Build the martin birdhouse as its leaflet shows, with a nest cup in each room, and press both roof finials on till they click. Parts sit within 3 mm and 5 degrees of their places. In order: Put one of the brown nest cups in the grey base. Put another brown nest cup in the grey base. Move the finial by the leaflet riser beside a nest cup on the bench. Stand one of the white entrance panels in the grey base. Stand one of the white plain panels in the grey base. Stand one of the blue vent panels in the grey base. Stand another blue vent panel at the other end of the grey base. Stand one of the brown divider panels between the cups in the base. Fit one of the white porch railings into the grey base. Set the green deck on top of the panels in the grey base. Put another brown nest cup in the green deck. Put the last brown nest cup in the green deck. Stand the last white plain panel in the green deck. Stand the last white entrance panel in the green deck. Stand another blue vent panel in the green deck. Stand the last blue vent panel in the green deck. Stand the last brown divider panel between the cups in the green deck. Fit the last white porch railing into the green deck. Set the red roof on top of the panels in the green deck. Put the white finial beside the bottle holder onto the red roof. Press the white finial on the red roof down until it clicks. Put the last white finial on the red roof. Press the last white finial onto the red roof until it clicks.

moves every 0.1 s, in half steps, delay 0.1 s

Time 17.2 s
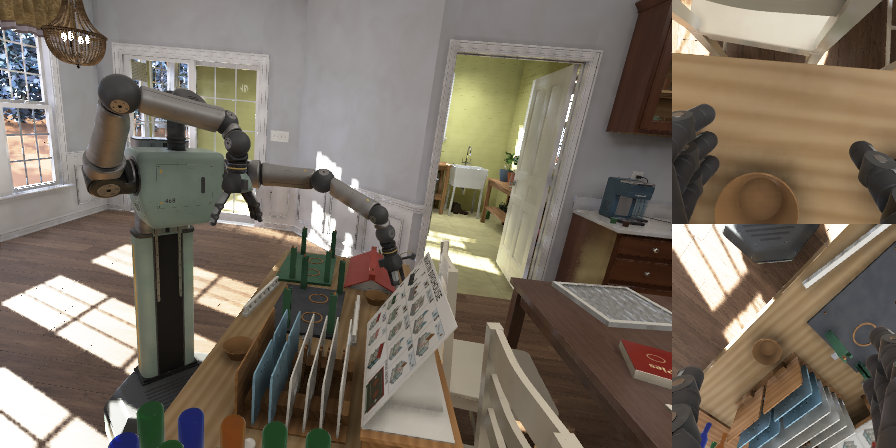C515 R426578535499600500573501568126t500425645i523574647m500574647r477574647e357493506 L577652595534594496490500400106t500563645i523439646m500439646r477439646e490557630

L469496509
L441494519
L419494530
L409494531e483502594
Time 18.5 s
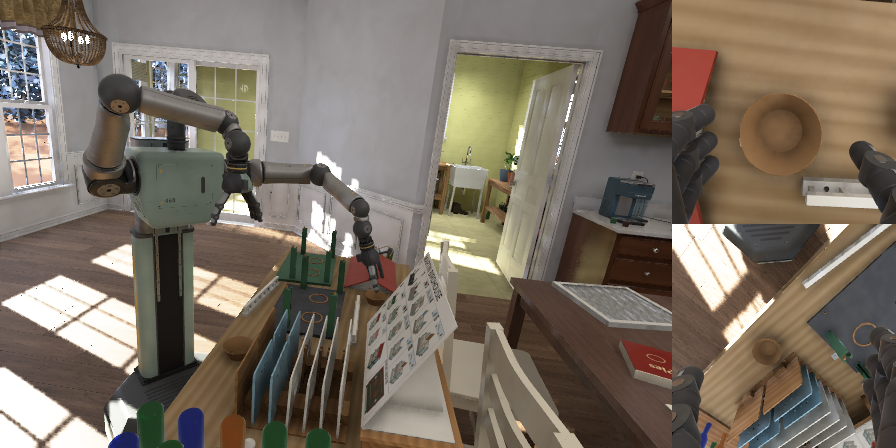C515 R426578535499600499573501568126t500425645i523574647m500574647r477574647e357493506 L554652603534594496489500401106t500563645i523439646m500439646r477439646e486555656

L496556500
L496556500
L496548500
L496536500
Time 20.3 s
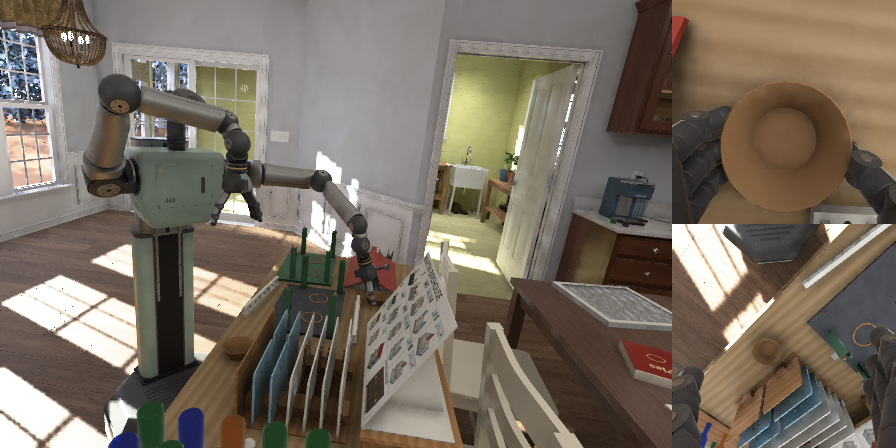C515 R426578535499600499573501568126t500425645i523574647m500574647r477574647e357493506 L554668603533594497490500400079t500552645i523454646m500455646r477457646e487561651

Lt500488500i500507500m500506500r500506500
Lt500488500
Lt500485500i500512500m500510500r500508500
Lt500487500i500513500m500512500
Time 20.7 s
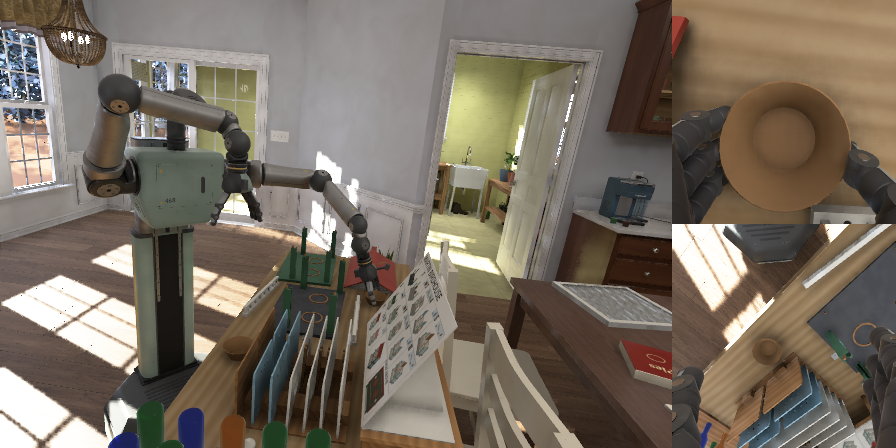C515 R426578535499600499573501568126t500425645i523574647m500574647r477574647e357493506 L554668603533594497490500400076t500549645i523454646m500455646r477462646e487561651

hold
L498492501i500514499
L498468501
L494442496
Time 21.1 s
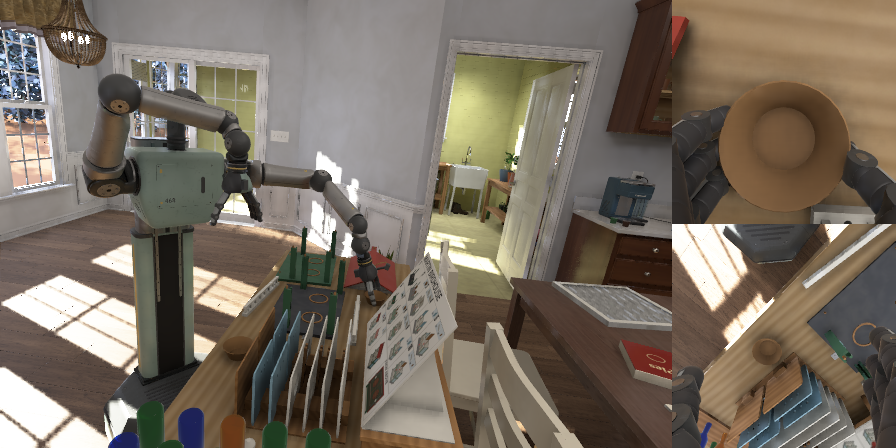C515 R426578535499600499573501568126t500425645i523574647m500574647r477574647e357493506 L554667603533594497490500400075t500549645i523454647m500456647r477466646e487560652

L480426475
L464422454
L441436437
L421456429e504476477
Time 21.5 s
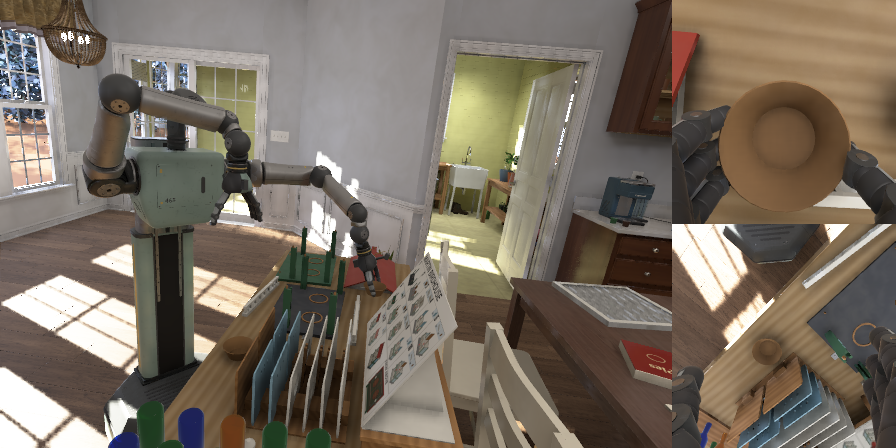C515 R426578535499600499573501568126t500425645i523574647m500574647r477574647e357493505 L549653596533594496490500400075t500549645i523454647m500456647r477466646e487555653

L404476437
L394486454500500500500
L386498474
L383508494
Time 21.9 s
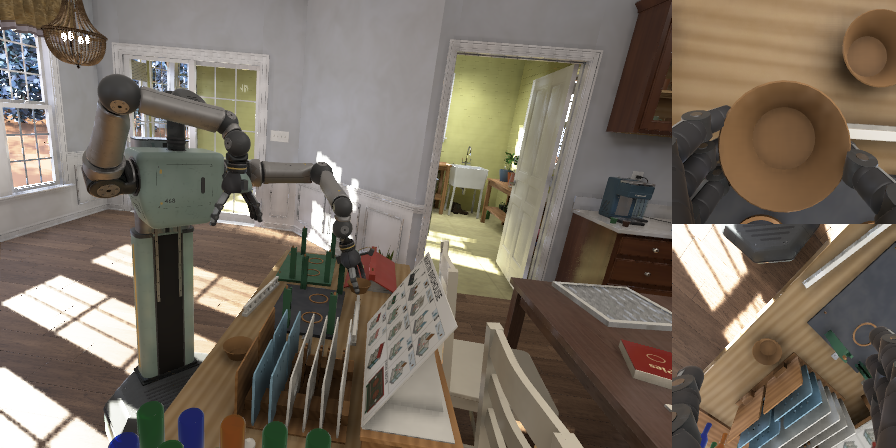C515 R426578535499600500573501568126t500425645i523574647m500574647r477574647e357493506 L528648583533594497490500400075t500549645i523454647m500456647r477466646e487553651

L386516514500500500500
L390522530
L404530541
L424532543e492512524
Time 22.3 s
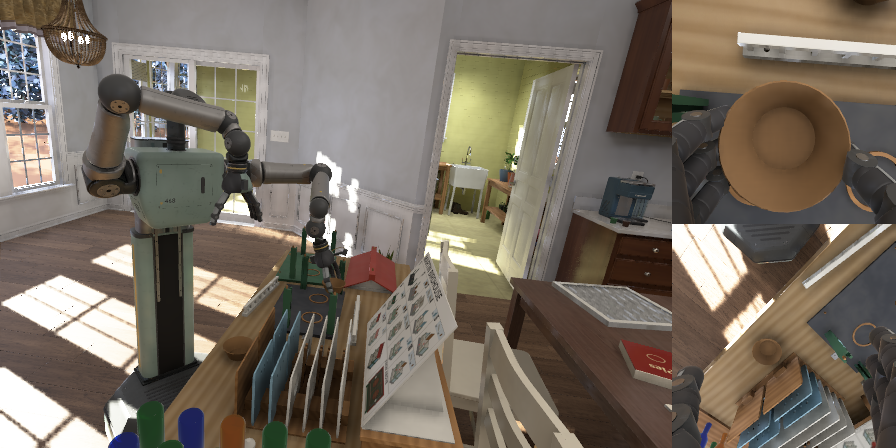C515 R426578535499600500573501568126t500425645i523574647m500574647r477574647e357493506 L504652587534594497490500400075t500549645i523454647m500456647r477466646e486556656

Re504500500 L453532530e495508515
L478530515
L493518505
L496504500
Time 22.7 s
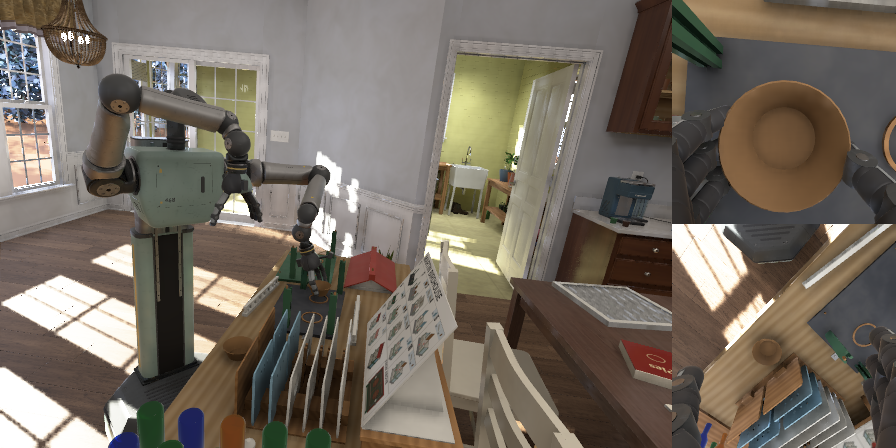C515 R426578535499600499573501568126t500425645i523574647m500574647r477574647e357493506 L496660593534594497490500400075t500549645i523454647m500456647r477466646e485557658

hold
hold
hold
hold
L500498500
